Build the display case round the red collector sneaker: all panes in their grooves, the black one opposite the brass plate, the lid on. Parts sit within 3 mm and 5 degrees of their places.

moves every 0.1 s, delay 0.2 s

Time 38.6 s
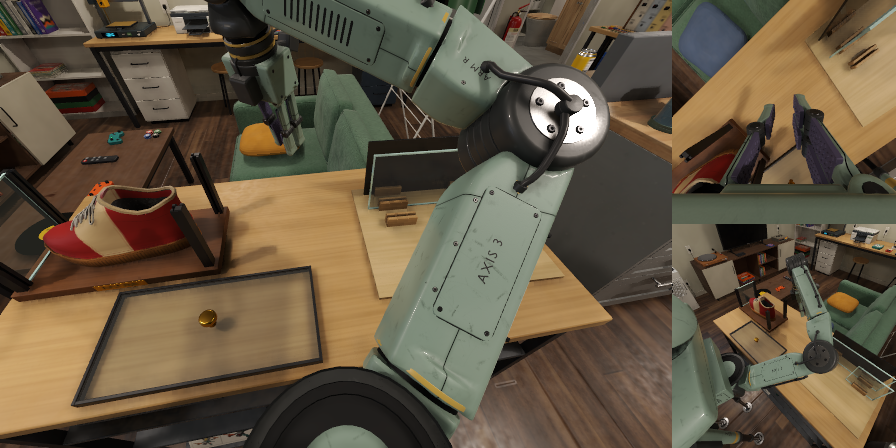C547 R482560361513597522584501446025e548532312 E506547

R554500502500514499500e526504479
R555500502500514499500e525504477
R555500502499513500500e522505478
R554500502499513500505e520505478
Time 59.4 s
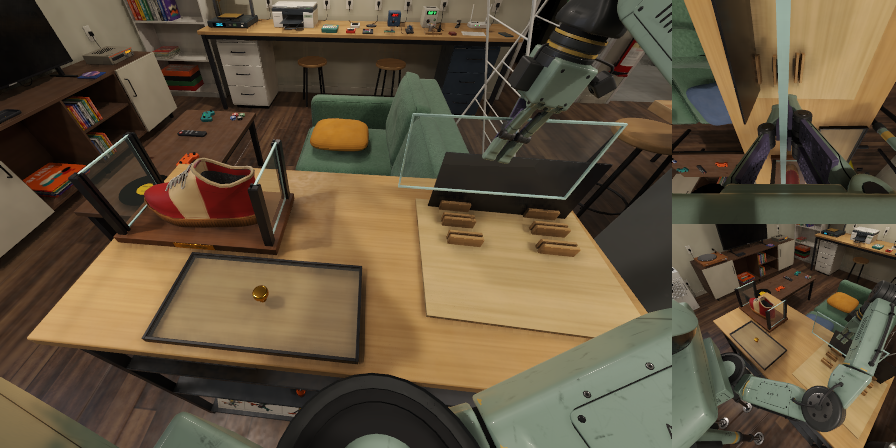C547 R571561353483599503487501401003e586538269 E521547

R450484497500499501500e490486507
R450483497
R451483497e491496517
R451483498
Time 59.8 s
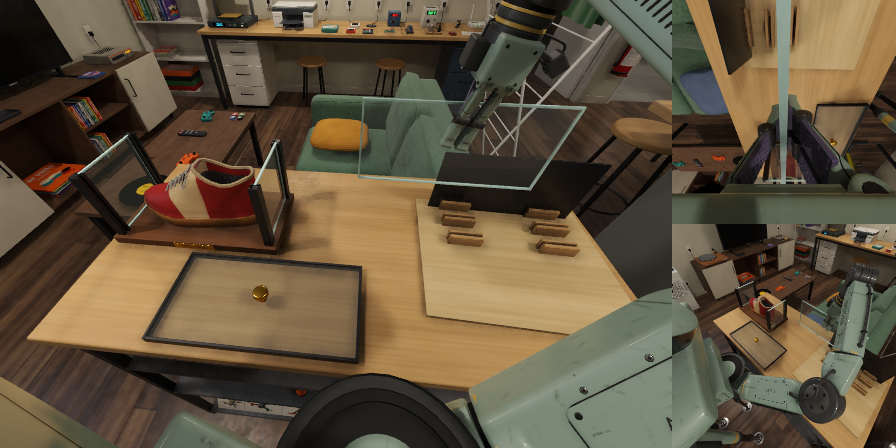C547 R549554352483599503487501401003e583532271 E521547

R453484498
R455484497500499500500e488497522
R464487497e491501520
R477492499e493499512
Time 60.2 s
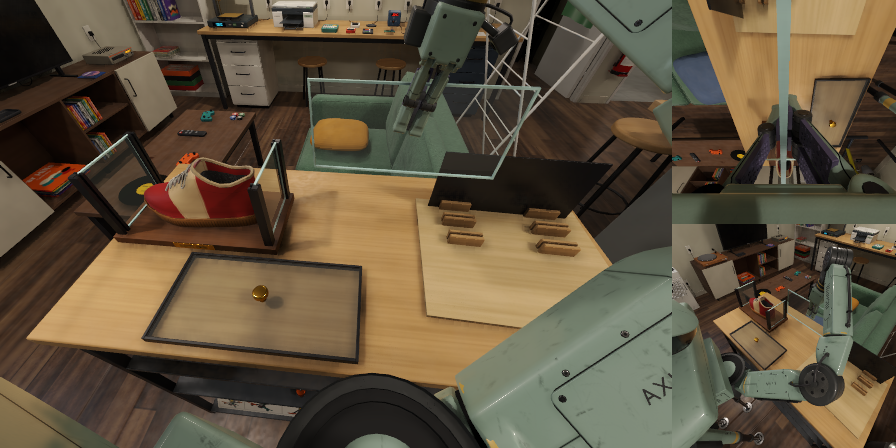C547 R528547351483599503487501401003e578529278 E521547

R489496500e496498504
R496498500e499500501
hold
hold
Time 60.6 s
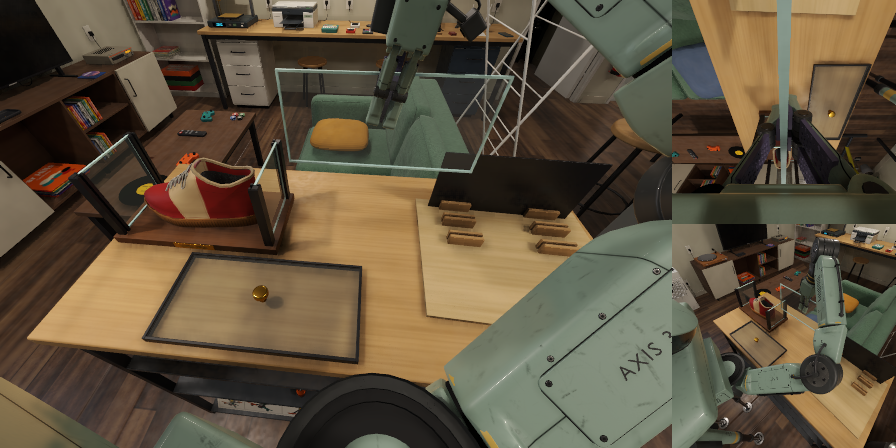C547 R520544350483599503488501401003e574529283 E521547

hold
R488499499
R474499498e493500512
R459499498e487501521
R449499497500499500500e482499525
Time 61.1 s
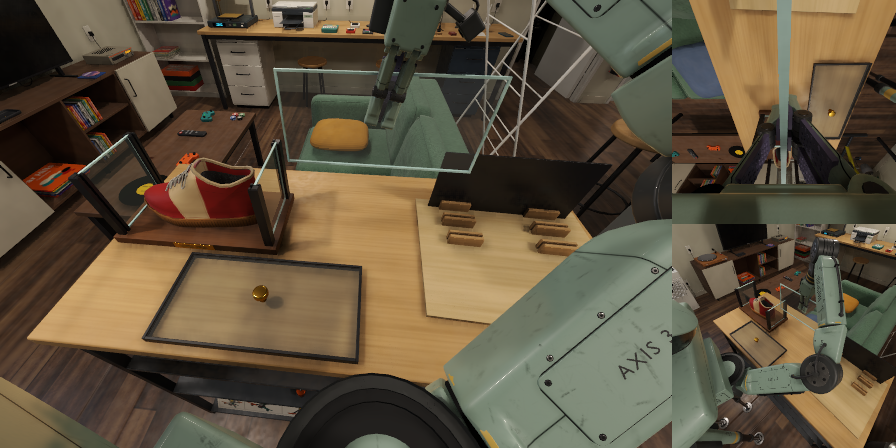C547 R518544350483598503488501401003e574528284 E521547

R445499497e478501530
R444499497e474501531
R443500497e471504533
R444500497e468500529
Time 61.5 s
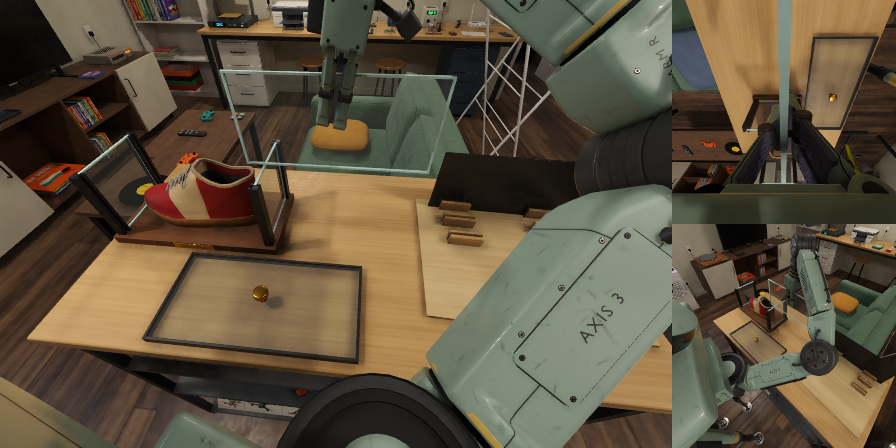C547 R501544349483599503489501401003e566528295 E521547

R444499496500499501500e465501528
R445499496e463502527
R445499497e461497522
R445499497e458499521
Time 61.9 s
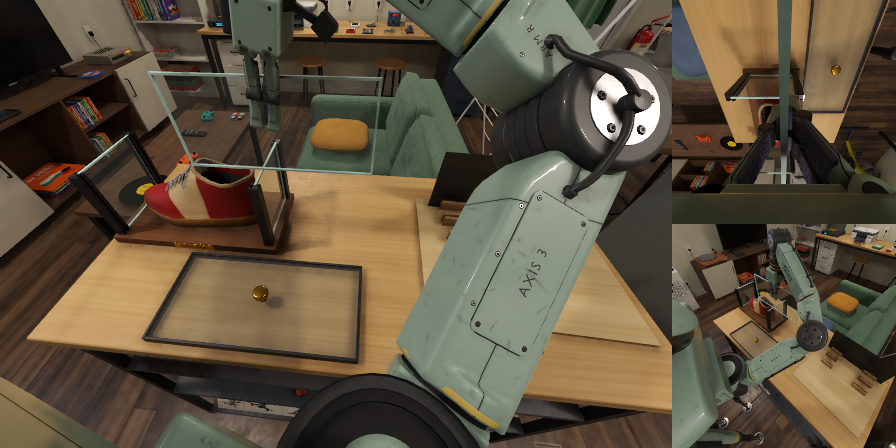C547 R473544348483599502489500401003e552528308 E521547

R445499497e455503521
R443500497e452500516
R445499497
R447499496e452504511
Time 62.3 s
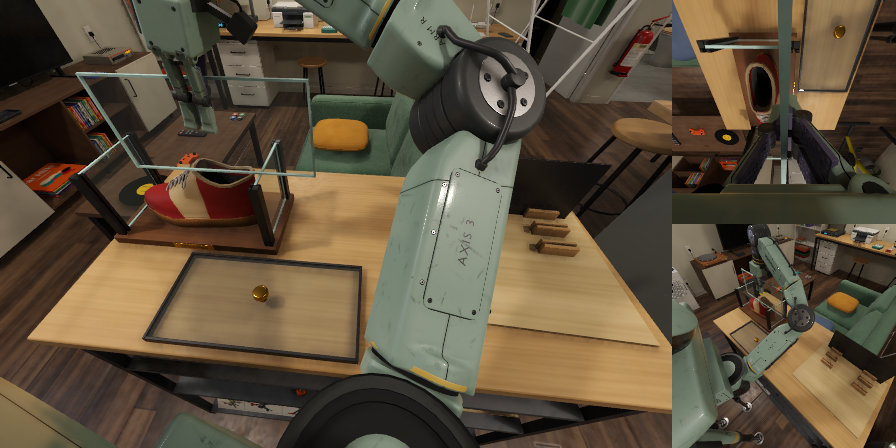C547 R452544347483599502489500401003e533529319 E521547

R460501497e463508510
R474504499e479505504
R488503500
R497502500
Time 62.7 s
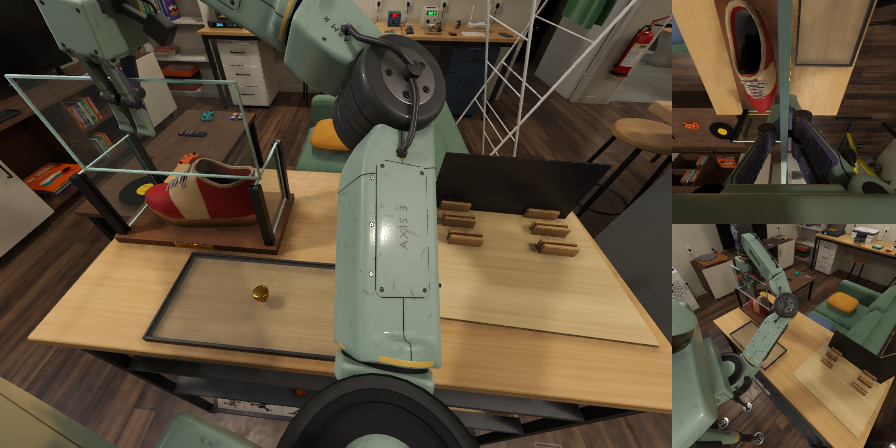C547 R429544345483599502490500401003e514529323 E521547

hold
hold
hold
hold
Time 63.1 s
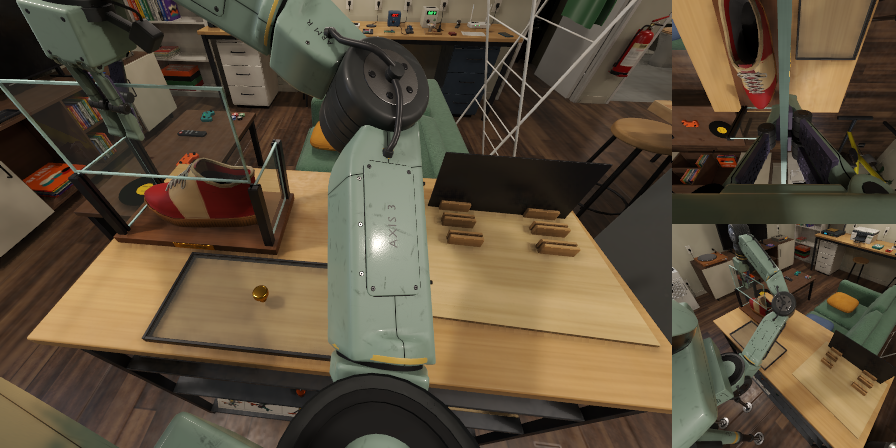C547 R424546345483598502489501401003e511530323 E521547

R500502500500499500500
R500504500
R500505500
R500505500
R500505500
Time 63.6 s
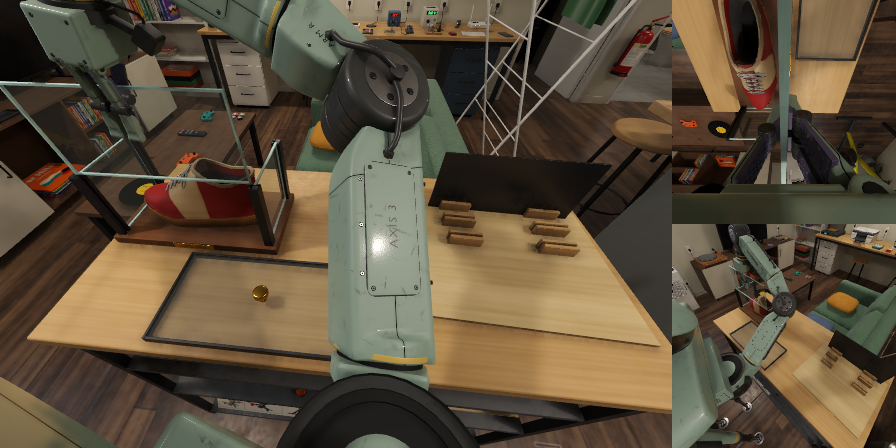C547 R424547345483598502490501400003e512530324 E521547

R500505500
R501504500
hold
hold
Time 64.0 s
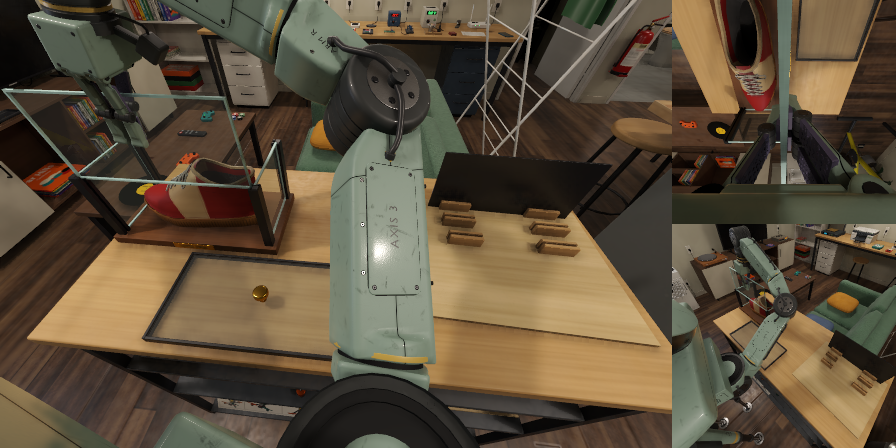C547 R424549345483598502490500400003e512532324 E521547

R500509500
R500520500
R500530501e511514506
R500536501e513515506
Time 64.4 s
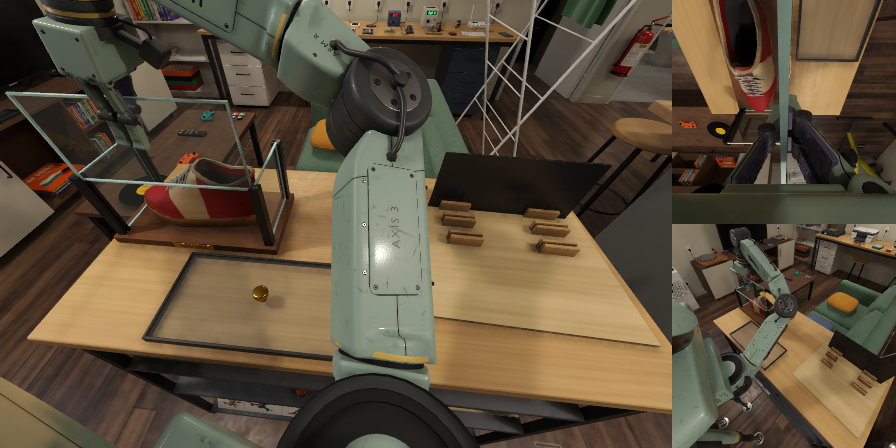C547 R425551345483598502490501400003e513533325 E521547

R500540500
R500539500
R500538500
R500537500e511517505
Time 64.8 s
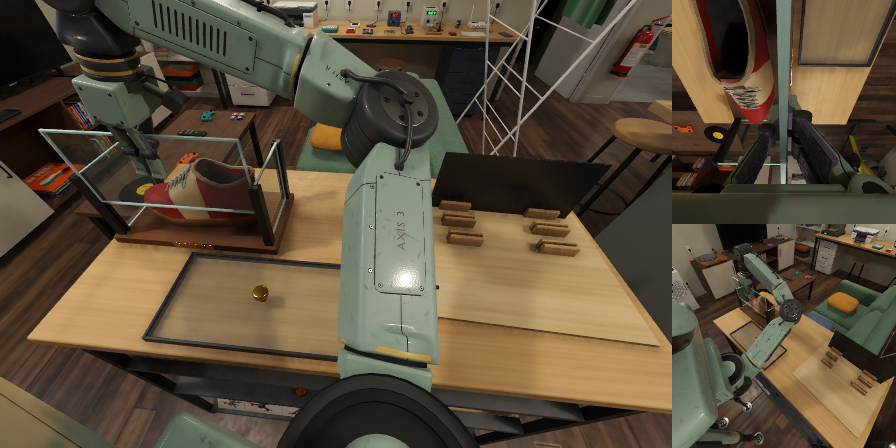C547 R425564345483598502490501401003e518540328 E521547

R500529500500500501500
R500521500
R500513500
R501508500
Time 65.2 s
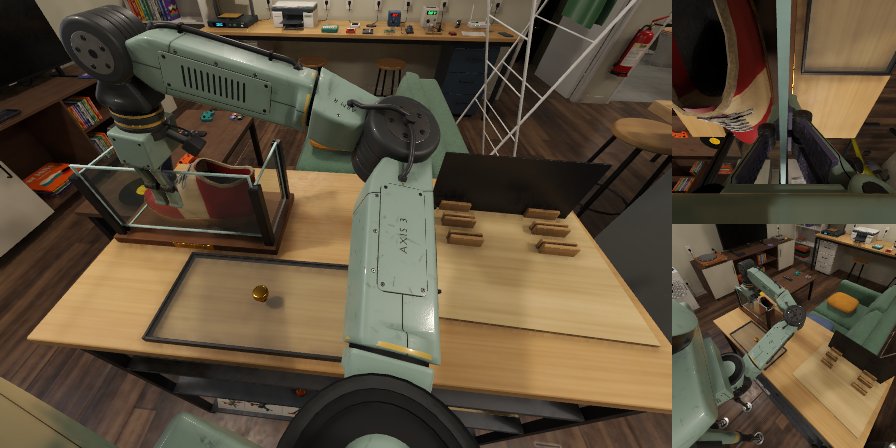C547 R424582345482598502490501401003e521547330 E521547

R501504500
hold
hold
R500500500500500500514
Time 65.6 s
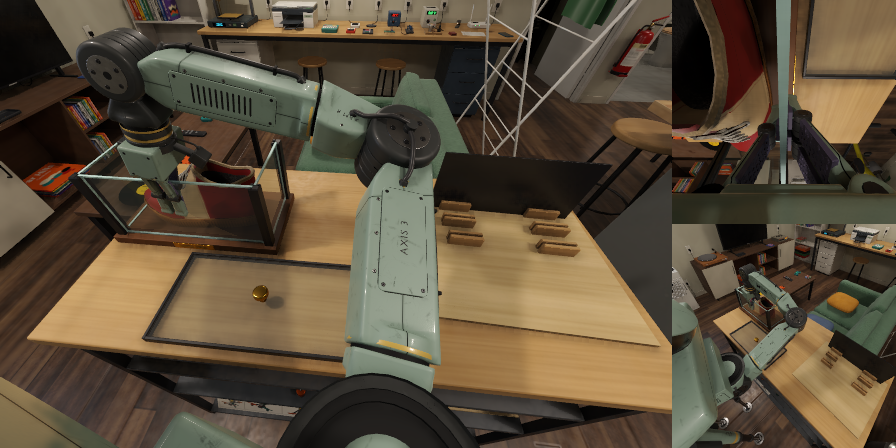C547 R425586345482598502490501401003e522549331 E521547

R500500500500500500508
hold
hold
hold
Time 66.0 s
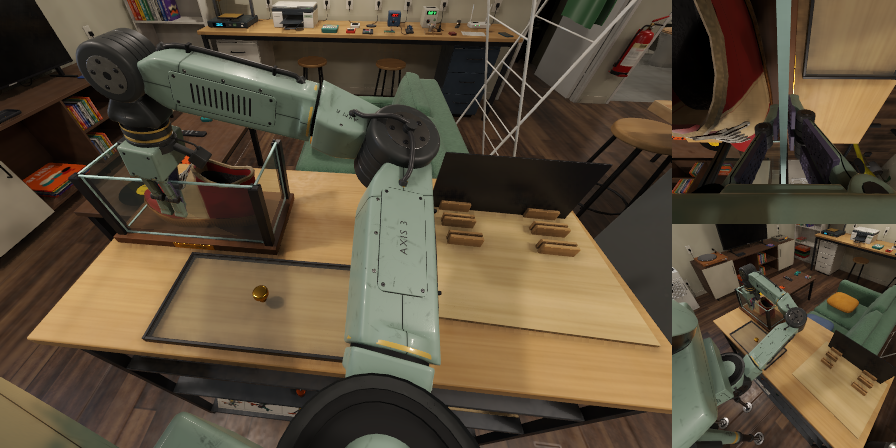C547 R425586345482598502490501401012e522549331 E521547

hold
R500488500
R500474500500500500506
R499459500e493479493
R501450500500500500508e492474491
